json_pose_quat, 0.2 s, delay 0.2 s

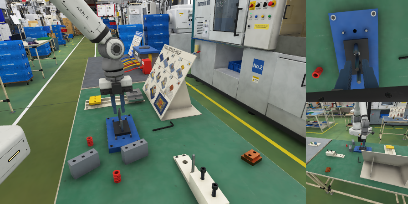R 443 320 98, 0 0 -100, 96 28 0, 18. Base. Camera 598 -315 405, -4 91 -40, 100 2 -4
{"arm": {"position": [0.443, 0.320, 0.098], "rotation": [0.002, 0.599, 0.801, 0.001], "gripper": 0.018}, "base": [0.000, 0.000, 0.000]}

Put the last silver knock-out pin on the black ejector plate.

{"arm": {"position": [0.484, 0.278, 0.135], "rotation": [0.003, 0.599, 0.801, 0.004], "gripper": 0.024}}
